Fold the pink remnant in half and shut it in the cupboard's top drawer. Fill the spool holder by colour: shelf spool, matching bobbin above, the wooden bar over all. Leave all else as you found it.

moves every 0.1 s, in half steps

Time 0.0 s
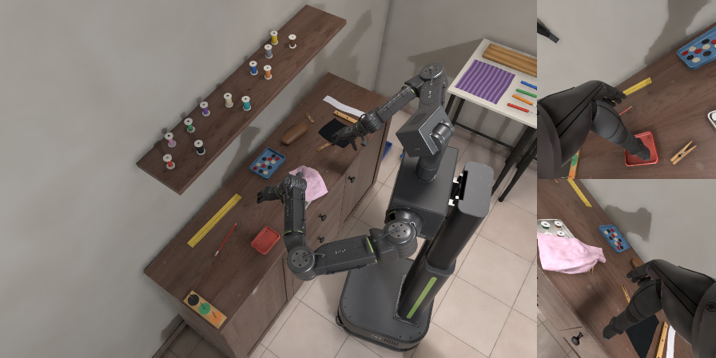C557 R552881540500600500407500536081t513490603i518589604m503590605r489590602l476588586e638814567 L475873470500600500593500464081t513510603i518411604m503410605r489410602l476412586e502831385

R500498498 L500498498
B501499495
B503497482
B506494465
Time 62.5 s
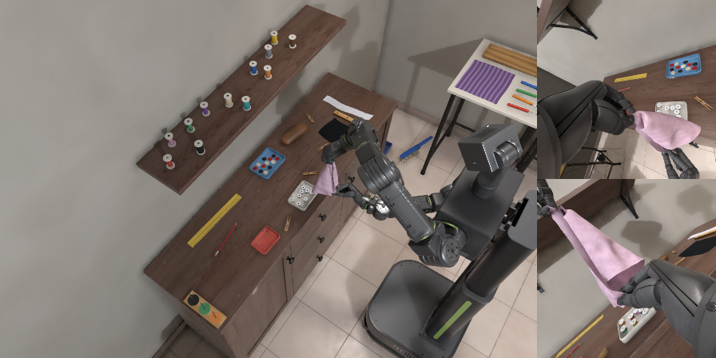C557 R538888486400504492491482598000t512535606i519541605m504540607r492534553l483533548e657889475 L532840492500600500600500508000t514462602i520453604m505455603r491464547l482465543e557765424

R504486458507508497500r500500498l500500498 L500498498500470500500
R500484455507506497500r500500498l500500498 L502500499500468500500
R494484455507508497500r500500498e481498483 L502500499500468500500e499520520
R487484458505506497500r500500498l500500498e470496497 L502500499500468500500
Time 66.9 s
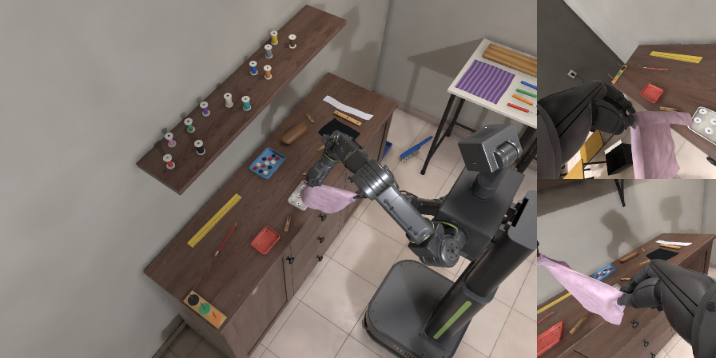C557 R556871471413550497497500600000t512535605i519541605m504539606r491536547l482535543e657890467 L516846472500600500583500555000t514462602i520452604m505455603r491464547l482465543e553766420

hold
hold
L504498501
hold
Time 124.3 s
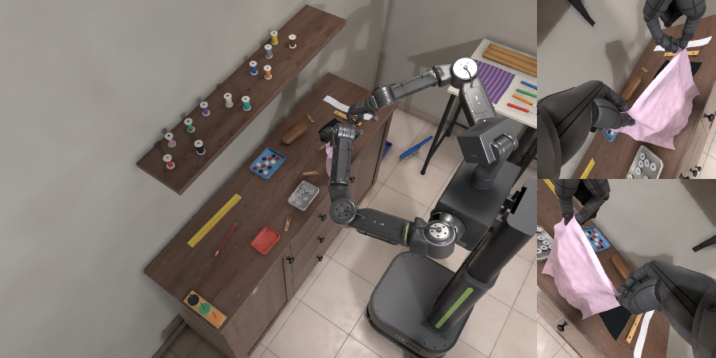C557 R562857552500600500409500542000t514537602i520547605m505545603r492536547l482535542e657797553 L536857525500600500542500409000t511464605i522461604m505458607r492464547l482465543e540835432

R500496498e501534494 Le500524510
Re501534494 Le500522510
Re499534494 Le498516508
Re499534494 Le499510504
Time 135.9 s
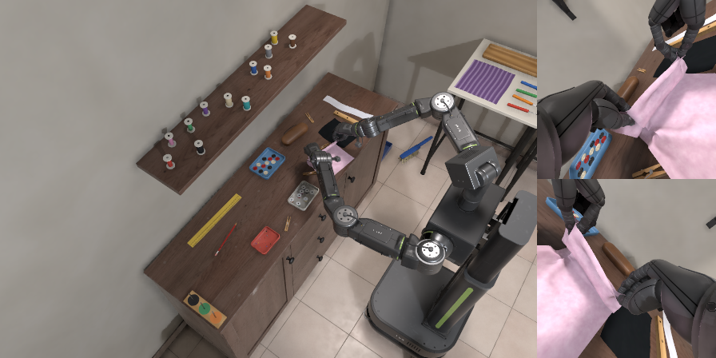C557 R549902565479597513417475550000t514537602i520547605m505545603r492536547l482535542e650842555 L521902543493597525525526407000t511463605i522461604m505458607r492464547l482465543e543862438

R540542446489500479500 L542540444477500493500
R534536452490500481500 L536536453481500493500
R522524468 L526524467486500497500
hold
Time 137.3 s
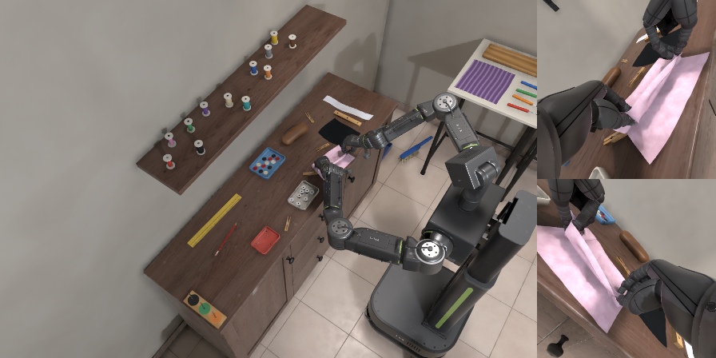C557 R559912554483598511416480551000t514537602i520547605m505545603r492536547l482535542e655846557 L532912531494598520525521406000t511463605i522461604m505458607r492464547l482465543e537865425

R530524476505500512500 L541524465512502501500
R521516482 L528518476
L516508485504500501500
R505500497
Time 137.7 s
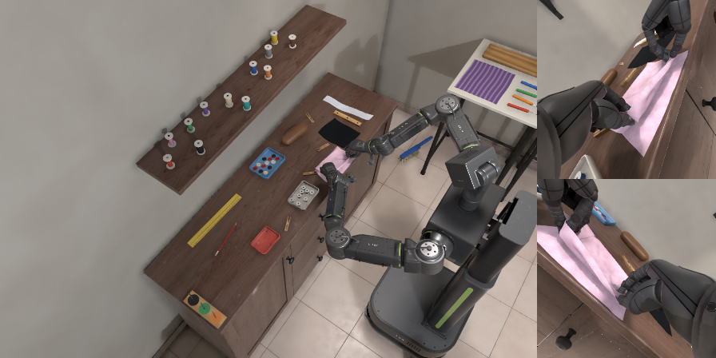C557 R563915551478597513417475550000t514537602i520547605m505545603r492536547l482535542e659850558 L537915527493597525524526407000t511463605i522461604m505458607r492464547l482465543e536870420

hold
hold
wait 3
R500498498502500500500t500507497i499495498m500498499 Lt504479490i495508496m499511493
Rt500499500i500501500m501504501r500499501l501499503 Lt503491496i498500499m500502496r499500502l500500501
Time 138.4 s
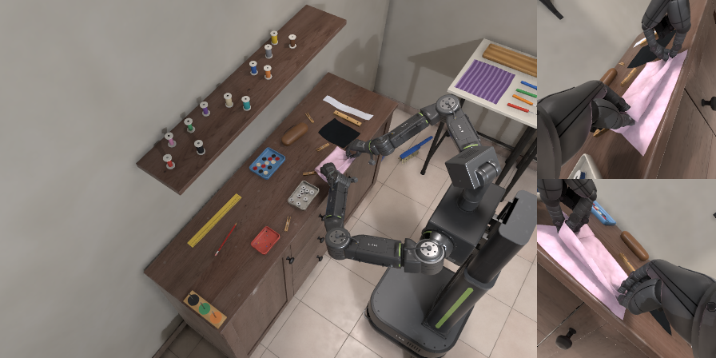C557 R563915552478597513417475550000t514537602i520547605m505545603r492536547l482535542e659850558 L537915527493597525525526407000t511463605i521461605m505458607r492464547l482465543e536870420

Rt499488502i500508501m501511502r500498506l501497504 Lt502509499i500488501m500489498r500501503l501501504
Rt499483502i500512501m501514502r500498505l500499505 Lt502518500i501483501m500484499r500502507l501502506
Rt499484502l500499503 Lt501521500i499481500m500484499r500501504
Rr500500502 Lt500514500m500490500l500501503
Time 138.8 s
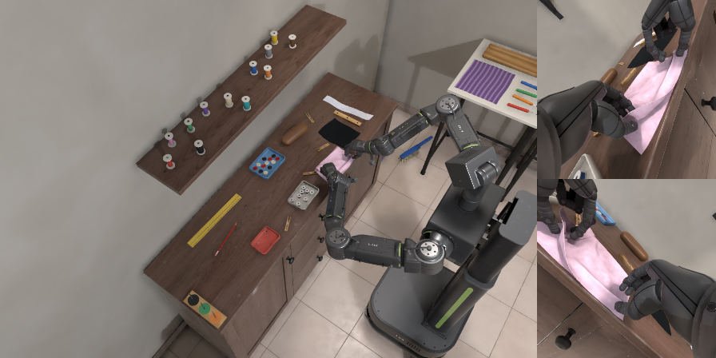C557 R563915552478597514417474550022t513523604i520558606m506557605r492534552l482533547e659850558 L537915527493597525525526407019t513476604i521445606m505443605r492466553l482467548e536870420

Rl500500501 Lt500505500i499495500m500497500r500500502
Rt500499500r500500502l500500501 Ll500500501
Rl500500501 Ll500500501
Rr500500502l500500501 Lr500500501
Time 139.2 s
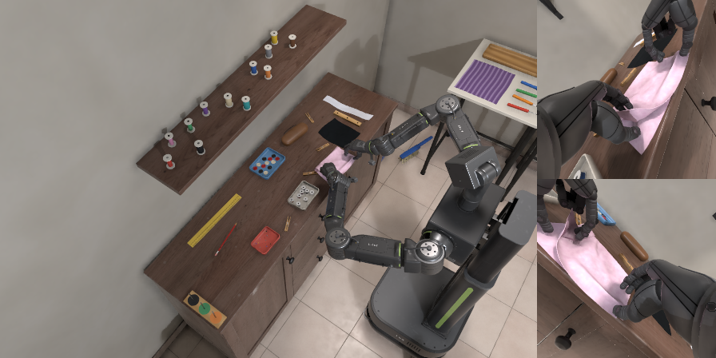C557 R563915552478597514417474550028t513519604i520560606m506559605r492534554l482533548e659850558 L537915527493597525525526407029t513482604i520440605m505440605r492466554l482467550e536870420

Rl500500501 Lr500500501
hold
Rl501500501
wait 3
R504472493e500478498 L504470493
R507444489 L506444491e493466496
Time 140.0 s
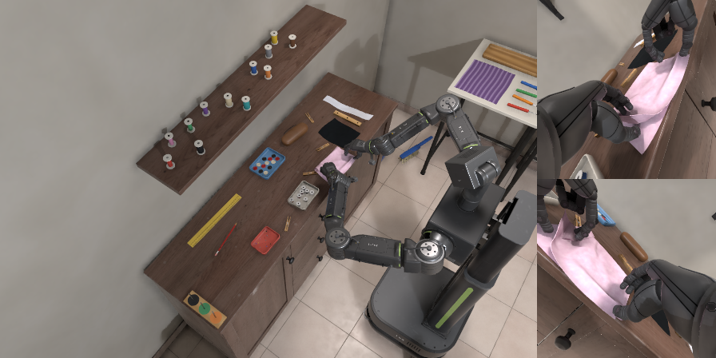C557 R563913551478597514417474550028t513519604i520560606m506559605r492534555l483533550e659849558 L537913526493597525525526407029t513481604i520440606m505440605r492466555l482467550e535869419

R504428493 L503428495e492456498
R500432502 L500432500
R497456505 L497454503
hold
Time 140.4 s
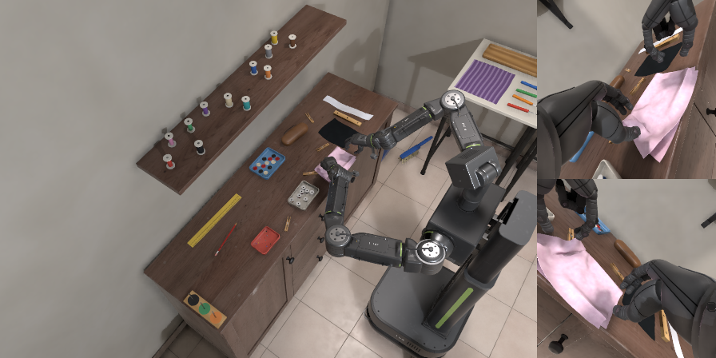C557 R563903551478597514417474550028t513519604i520560606m506559605r492534555l483533550e661843557 L537903527493597525525526407029t513481604i520440606m505440605r492466555l482467550e534863419

hold
hold
hold
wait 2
R503506470504496509500t500498500i500502500m500502500 L495500503499492498500t500502500i500497500m500497500
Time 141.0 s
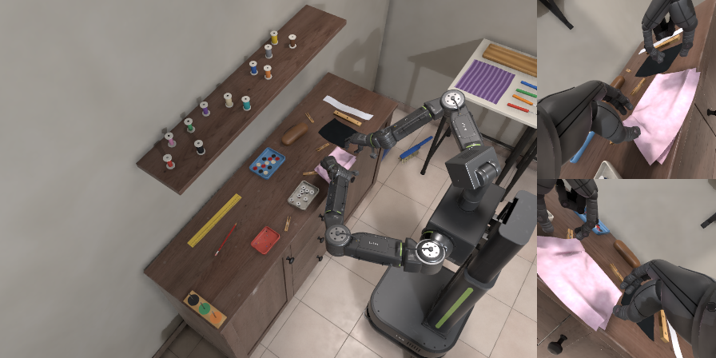C557 R563903552478597514417474550028t513519604i520560606m506559605r492534555l483533550e661843557 L537903527493597525525526407029t513481604i520440606m505440605r492466555l482467550e534862419

R504516439508494518500t500492500i500508500m500508500 L490500506495486497500t500506500i500494500m500494500
R505524409512490529500t500490500i500510500m500510500 L488500509493480494500
R502528394514488536500 L488498509493478496500t500504500
R503530384515486541500 L488500509491476496500
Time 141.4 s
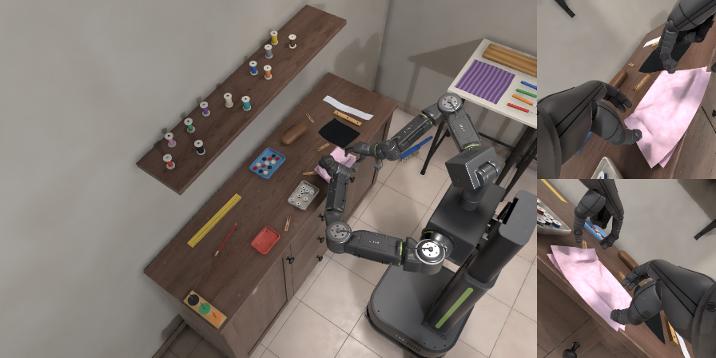C557 R563906540465592518419460544045t512511604i520569606m506568605r492534555l483533550e659850558 L535903528494598521534522409039t513487604i520435606m505435605r492466555l482467550e535862422

R503532382515486541500e453574491 L487500511491476496500
R501538381515486542500 L485500511491476494500
R496546384515486542500e448610475 L485500511493478494500
R487558388513486542500e458642461 L488500509493478494500
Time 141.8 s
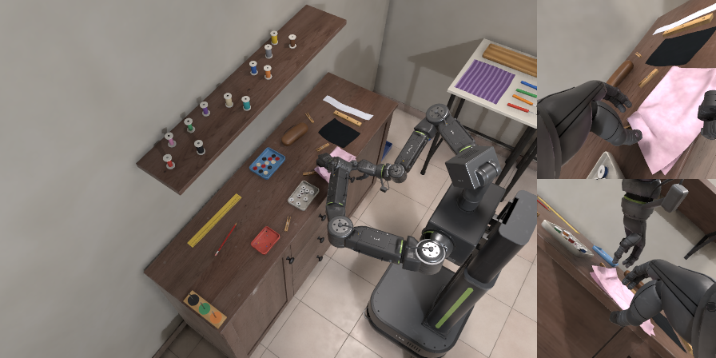C557 R562912521443579523428439533048t512509604i520570606m506570605r492534555l483533550e651864556 L532903530495599515547516413040t513487604i520434606m505434605r492466555l482467550e537861428

R482570395513486540500e474660447 L488500509493478496500
R473582405513486540500e487664433 L487498511491478496500
R468592417516488539500e496658419 L487498511491478496500
R462602425514488538500e501648408 L487500511491478496500
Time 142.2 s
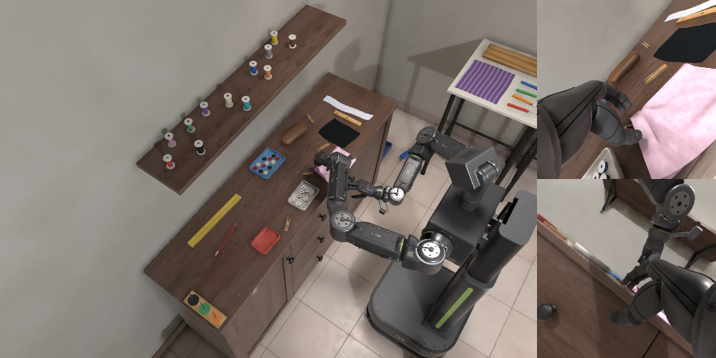C557 R557924505425562524442422523048t512509604i520570606m506570605r492534555l483533550e647890546 L530904532496599509558510419040t513487604i520434606m505434605r492466555l482467550e540860433

R459606431514488536500e503634398 L487500511491476496500
R458608433515488534500e499620389 L486500509491476496500
R461604437513490532500e493602383 L488500509493478496500
R468590445512490526500e484574395 L488500509493478496500
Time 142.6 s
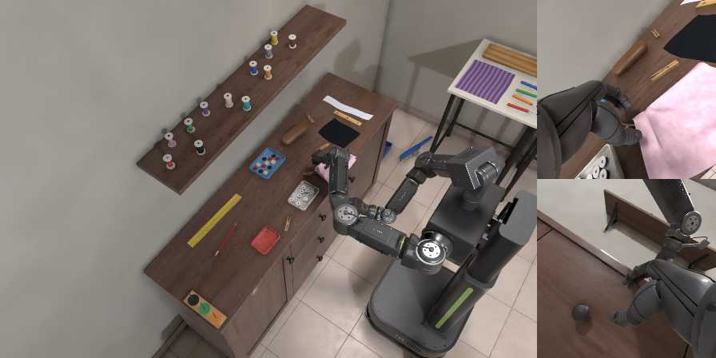C557 R549941494413543523459410513048t512509604i520570606m506570605r492534555l483533550e647911528 L528904534498600504569504428040t513487604i520434606m505434605r492466555l482467550e543859439

R475570457510492519500e481550415 L488500509493480496500
R486542474e486526445
Re494512474
R499506496 L500498498500498500500
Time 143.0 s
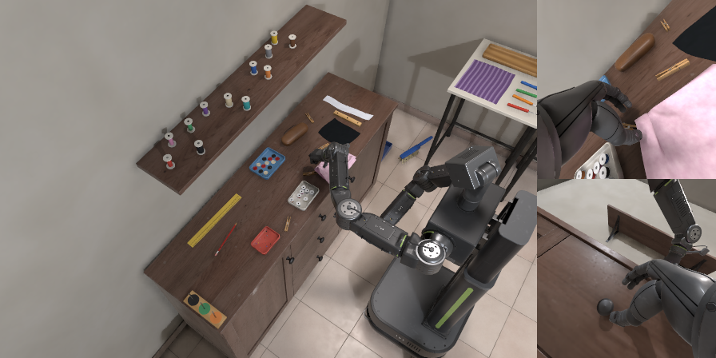C557 R545949489409535522466406507048t512509604i520570606m506570605r492534555l483533550e644918517 L526904535500600500575500434040t513487604i520434606m505434605r492466555l482467550e546858443

R500502498500500500500
hold
hold
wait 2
R478510505
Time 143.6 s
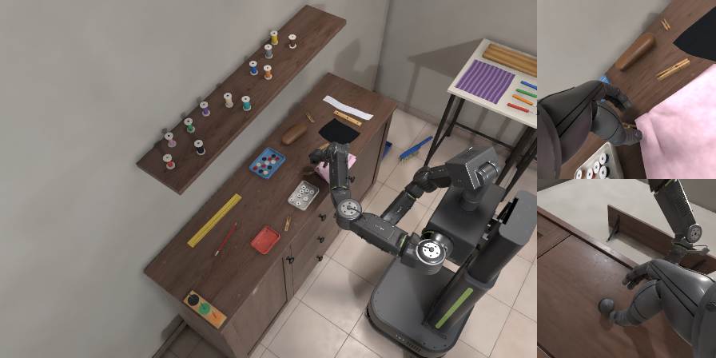C557 R545950488409535522466406507048t512509604i520570606m506570605r492534555l483533550e644918517 L526904535500600500575500434040t513487604i520434606m505434605r492466555l482467550e546858443

R454520514
R434526519
R429524522
R437518522
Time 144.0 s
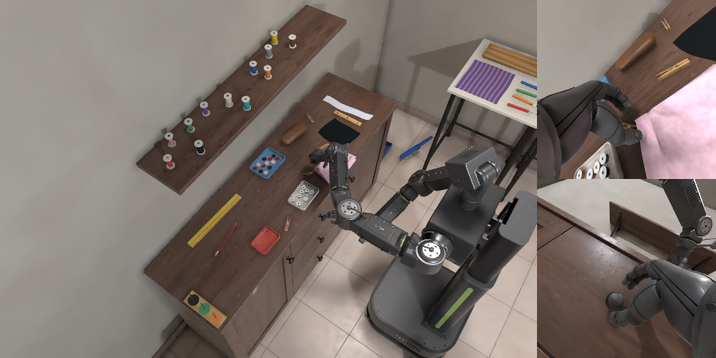C557 R536954491408534521467406507048t512509604i520570606m506570605r492534555l483533550e637917511 L526904535500600500575500434040t513487604i520434606m505434605r492466555l482467550e546858443

R450512519
R471506512
R486500505
hold
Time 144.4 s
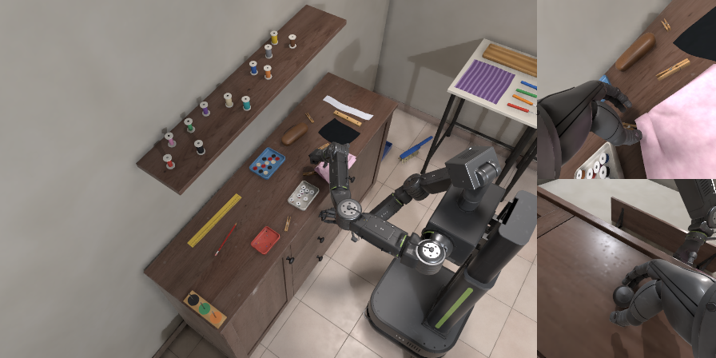C557 R530956494408534521467406507048t512509604i520570606m506569605r492534555l483533550e631916506 L526904535500600500575500434040t513487604i520434606m505434605r492466555l482467550e546858443

Rm499501501
hold
Rm499502501
Rt500507500i500495500m499495501
Rt500512500i500489500m500490501
Rt500512500i500488500m500489501
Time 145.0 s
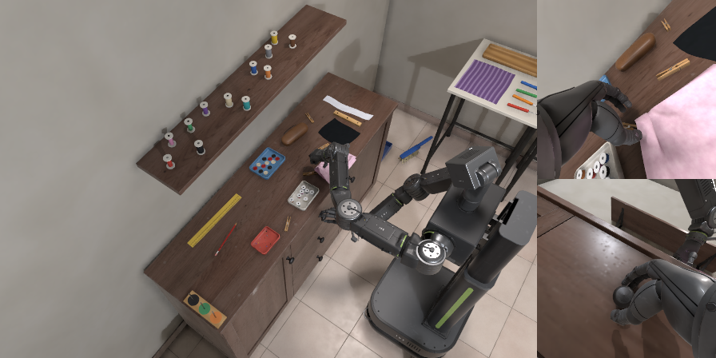C557 R529955494409534522467406507038t512514605i520565606m505564605r492534555l483533550e631916506 L526904535500600500575500434040t513487604i520434606m505434605r492466555l482467550e546858443

Rt500511500i500487500m500488500
Rt500510500i500491500
Rt500497500i500499500m500494500
Rt501506498i499494498m500498499
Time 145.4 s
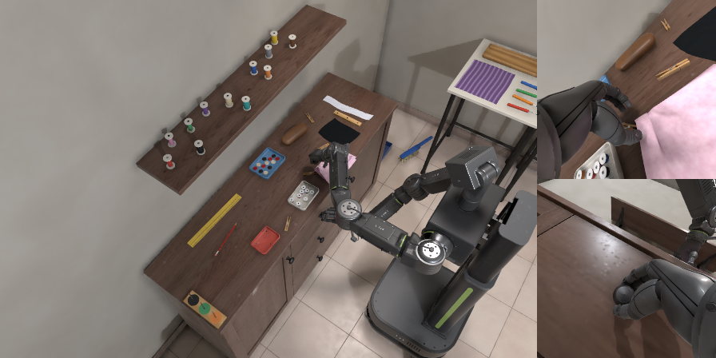C557 R529956494409535522466406507025t512519605i520558606m506554606r492534555l483533550e631916506 L526904535500600500575500434040t513487604i520434606m505434605r492466555l482467550e546858443

Rt502518494i498488496m499493496r500500498l500500499
Rt503530489i498483494m499489494l500500498
Rt503532487i498482494m499487494r500500497
Rl500500498
Rm499486494r500500498l500500498
Rr500500498
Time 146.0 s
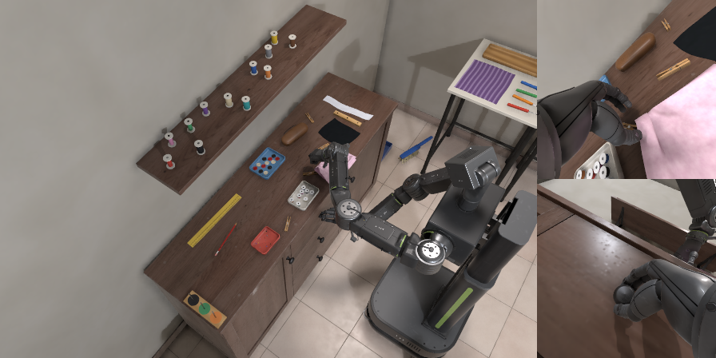C557 R529956494409534522466406507021t512521604i520556605m505553605r492534552l482533547e631916505 L526904535500600500575500434040t513487604i520434606m505434605r492466555l482467550e546858443

Rr500500498l500500498
hold
Rr499500498l500501498
R507498496
R527498482r500500498l500501498
R552498463
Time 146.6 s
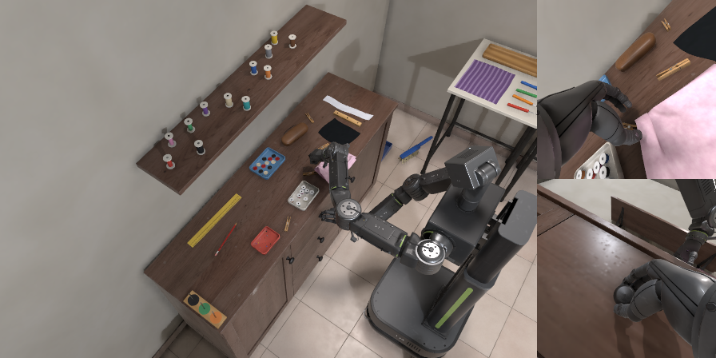C557 R529956494409534522466406508021t512521604i520557606m504554605r491534549l482534544e631916506 L526904535500600500575500434040t513487604i520434606m505434605r492466555l482467550e546858443

R579498443
R597498430i498481494m501485493r500501499l500501499e572532515
R601498427e577534506
R602498425e584538493
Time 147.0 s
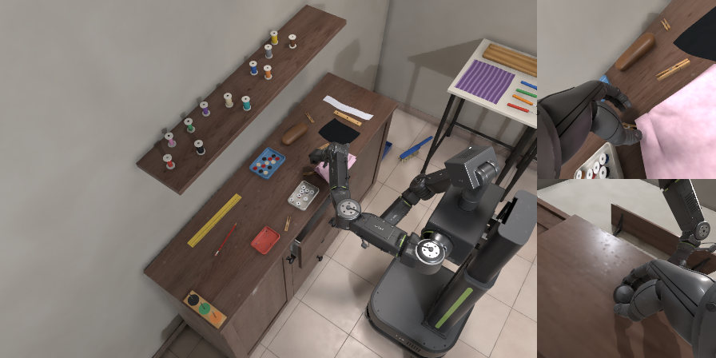C557 R542956484409535522466406508021t513521604i521556606m505554605r492535548l482535543e642921508 L526904535500600500575500434040t513487604i520434606m505434605r492466555l482467550e546858443

R600498425e583534487 L502498499
R602498423r499501499e587534477
R602498423e589532470
R602498423e589528463
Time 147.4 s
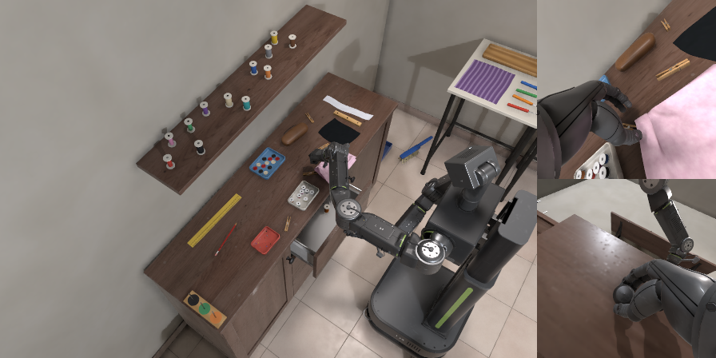C557 R558956472409534522466406508021t513521604i521556606m506554605r491536547l482535543e656926505 L526904535500600500575500434040t513487604i520434606m505434605r492466555l482467550e546858443

R602498423500498500500e588522459
R602498423e584518458
R600498423e585514454
R597498426e583510452
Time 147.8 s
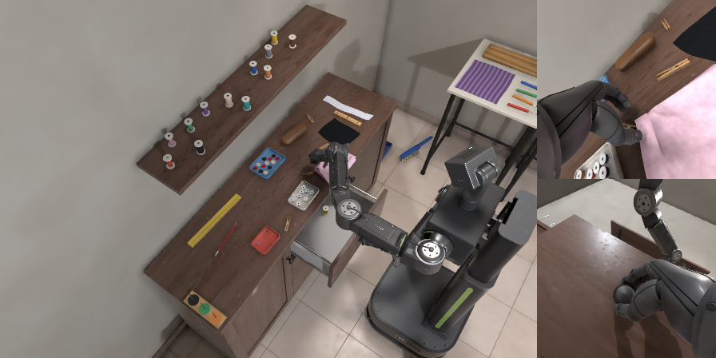C557 R574956461409534522467406508021t513521604i521556606m506553605r491536547l482535543e669930497 L526904535500600500575500434040t513487604i520434606m505434605r492466555l482467550e546858443

R585498436e573504453
R570498449e561500461
R545498465e539498474
Re522500487
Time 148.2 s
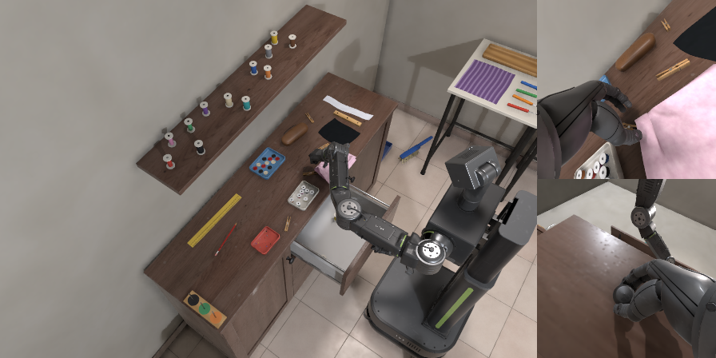C557 R585956452409534522467406508021t513521604i521556606m506553605r491536547l482535543e680930490 L526904535500600500575500434040t513487604i520434606m505434605r492466555l482467550e546858443

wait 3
Rt502524492i497486495m499490495
Rt500508498i499495499m500496499
Rt500499500i500501500m500501500
Rt500499500
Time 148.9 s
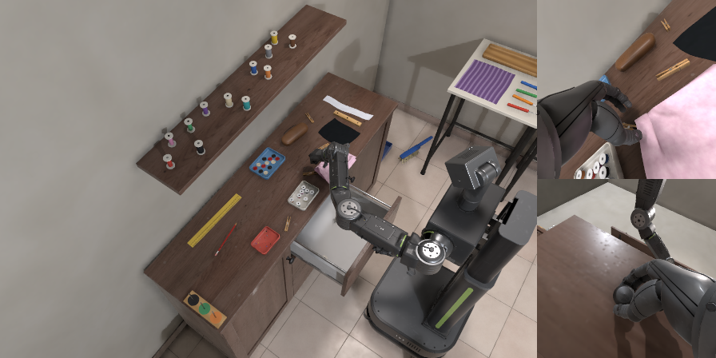C557 R585956451409534522467406508023t512520605i521558606m505553605r491536547l482535543e680931490 L526904535500600500575500434040t513487604i520434606m505434605r492466555l482467550e546858443

Rt501499500i500501500m500503500
Rt501499500i500501500m500503500
Rt501496499i500504499m500506500r500499501l500499501
Rt500491499i499510498m500511500r501498503
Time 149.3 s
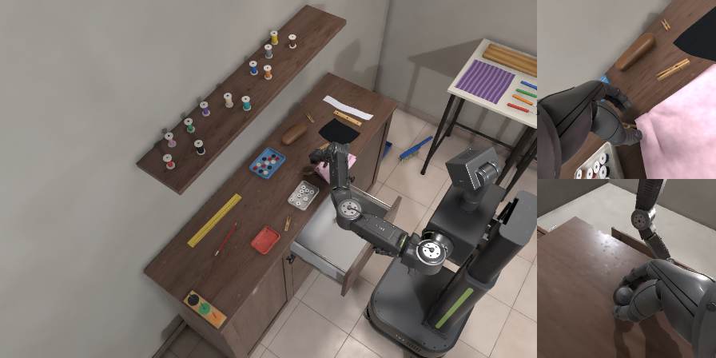C557 R586955451409535521466406508029t513517605i521561606m506557605r491535547l481535543e681930490 L526904535500600500575500434040t513487604i520434606m505434605r492466555l482467550e546858443

Rt500491499i499511498m500511500r500499505l500499503
Rt500495500i499507499m500508500l501499505
Ri499501500r500500502l501499505
Rr500501503l500500503
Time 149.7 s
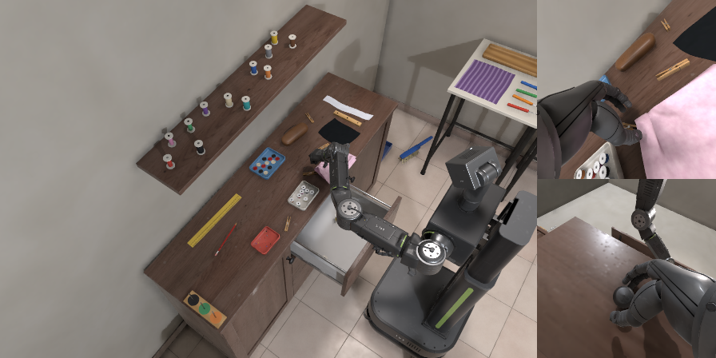C557 R586955451409535521466406508047t513509604i520570605m506568605r491534552l482534547e681930490 L526904535500600500575500434040t513487604i520434606m505434605r492466555l482467550e546858443

hold
Rl500500501
Rr500500502l501499502
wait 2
Rr500499501
hold
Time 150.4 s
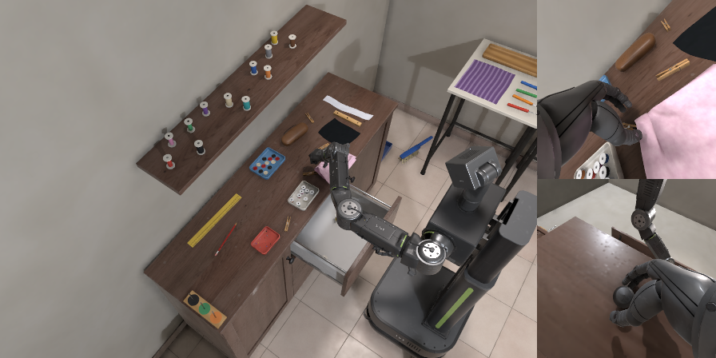C557 R586956451409535521466406508046t513510604i520569605m506568605r492534556l482533550e681930490 L526904535500600500575500434040t513487604i520434606m505434605r492466555l482467550e546858443

hold
R500500500
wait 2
R530494493 L502506500500506500500
R559484487e551490500 L503514503500510500500
R573456488e576484501 L505522505500514500500
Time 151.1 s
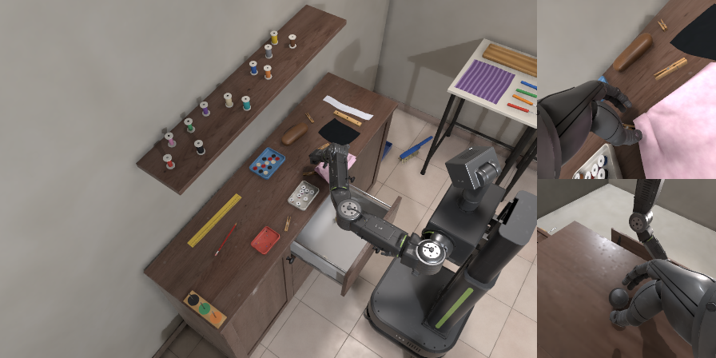C557 R592954450409535521466406508046t513510604i520569605m506568605r492534556l482533550e684930490 L526906536500600500573500431040t513487604i520434606m505434605r492466555l482467550e546859443

R563424494e578480508 L507522506500514500500
R536396502 L507522506500516500500
R512378509 L505522503502516500500
R494370515 L503516503
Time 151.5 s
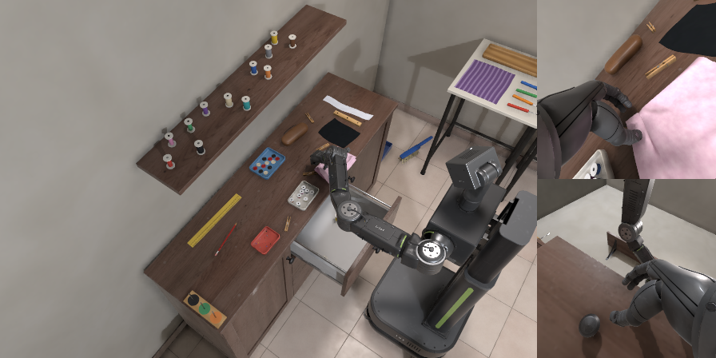C557 R597937450409536521465407508046t513510604i520569605m506568605r492534556l482533550e696927492 L527910537500600500566500425040t513487604i520434606m505434605r492466555l482467550e546861443

R485368521500500500500
R475374537499500496500
R466384556496500489500t500503500i500497500m500497500
R455404578496500481500t500505500i500495500m500495500
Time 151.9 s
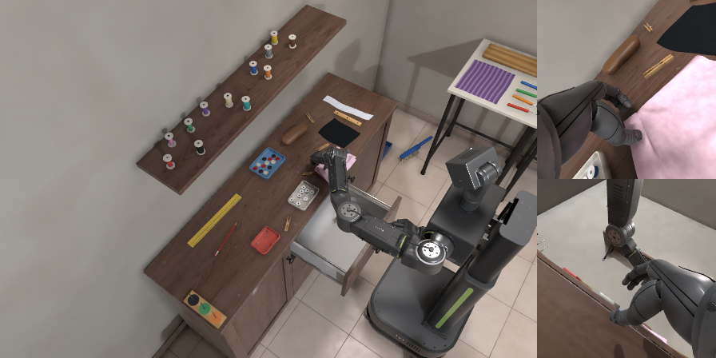C557 R593917457411541521460409509044t513511604i520568605m506567605r492534556l482533550e700925493 L527910537500600501565501424040t513487604i520434606m505434605r492466555l482467550e546862443

R447424594495500476500t500502500i500499500m499500500
R442440606494500472500t500509499i500496500m500497499r500500499l500500499
R439450611493500470500t500501500i500498500m500499500r500500499e442512546
R438458613491500467500t500506500i500497500m500496500e415508583
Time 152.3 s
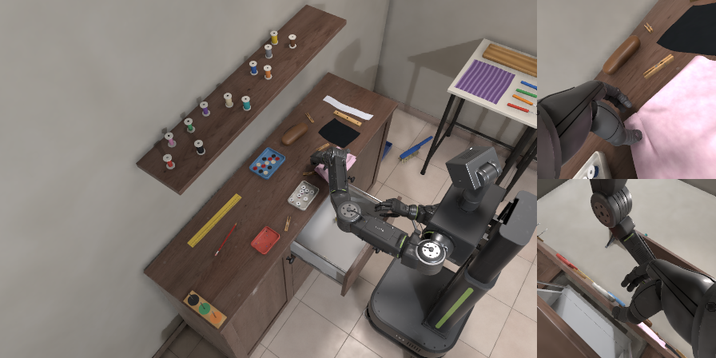C557 R583908476419556519446417513035t513516604i520564605m505564605r492534555l482533550e697926496 L527910537500600501565501424040t513487604i520434606m505434605r492466555l482467550e546862443

R437466612491500467500t501514498i499492500m500492499r500500498l500500498e399496608
R440472615492500465500t500499500i500500501m500500501r500500501l500500501
R447472619492500463500t499495501r500500501l500500501
R455476623492502463500i501504500m500504501
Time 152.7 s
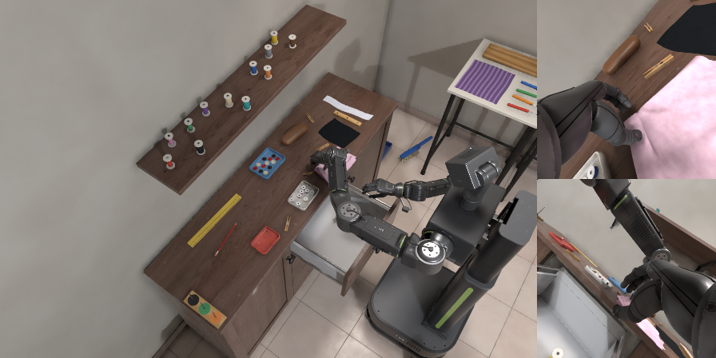C557 R574904496432572516430431517033t513517604i520563606m505563606r492534555l482533550e681923515 L527910537500600501565501424040t513487604i520434606m505434605r492466555l482467550e546862443

R460480626492502463500
R464488627492504465500
R467492630492504465500
R467494630491504467500
